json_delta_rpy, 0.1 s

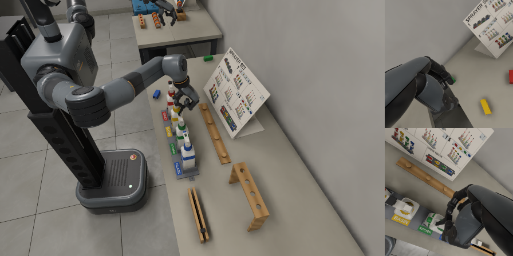R 525 -157 1011, -39 -7 -92, 92 3 -39, 5, tips 17 30 107, 25 59 109, 6 45 64, -13 42 57. L 474 469 1083, -1 1 -100, -100 0 1, 28, tips 17 -24 123, 26 -69 124, 6 -69 124, -13 -40 67. Base. Camera 505 -873 1720, 5 64 -76, 100 -8 0

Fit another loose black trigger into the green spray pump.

{"right": {"position": {"x": 0.1, "y": 0.2, "z": -2.7}, "rotation": {"roll": -0.1, "pitch": 0.4, "yaw": 0.3}, "grip": 0.00}, "left": {"grip": 0.30}}
